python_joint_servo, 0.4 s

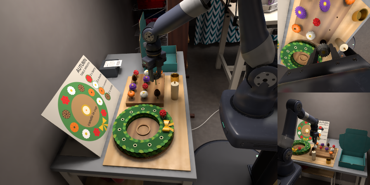R joints 13 31 92 0 57 28, 475 -98 170, 0 -1 -100, -65 -76 1, 39. Torso joints 517. Base. Camera 368 629 695, 21 -74 -64, -98 -17 -12
arm.servo_j([0.229, 0.534, 1.608, -0.008, 0.999, 0.486])
arm.gripper.move(0.039)
torso.move(0.517)
base.move(0.000, 0.000, 0.000)

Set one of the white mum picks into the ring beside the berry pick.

arm.servo_j([0.024, 0.526, 1.653, 0.002, 0.968, 0.646])
arm.gripper.move(0.029)
